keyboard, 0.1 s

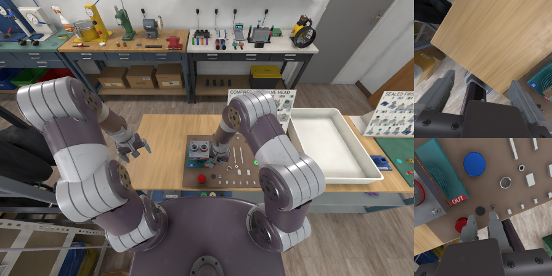R 61 728 351, 0 100 0, 96 0 -27, 23. L -330 642 350, 0 100 1, 87 0 49, 94. Base. Head 0 55. Camera 858, 0 82 57, 100 0 0

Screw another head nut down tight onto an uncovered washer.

R> d3 f4 s5 q10
